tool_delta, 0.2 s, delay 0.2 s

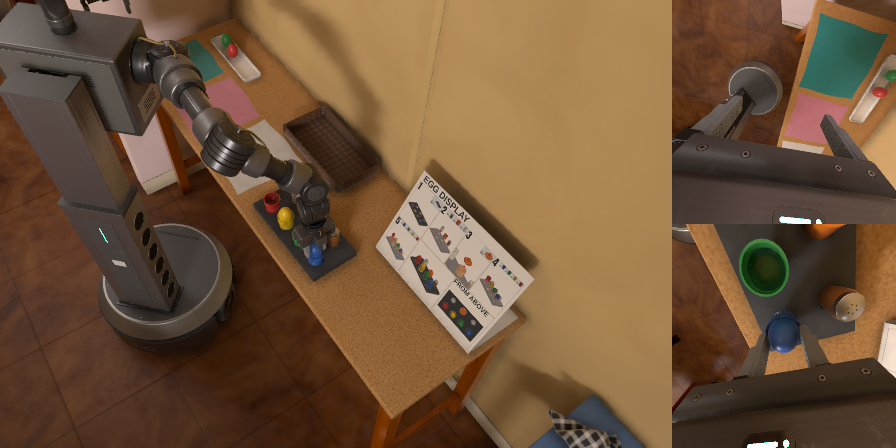R -50 1408 907, 1 100 0, 84 0 54, 43. L -720 1136 1626, 0 100 0, 83 0 56, 110. Camera 1486, 1 82 58, 100 -1 0

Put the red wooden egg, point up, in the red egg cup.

R500500500500500500511 L500500500500500500500
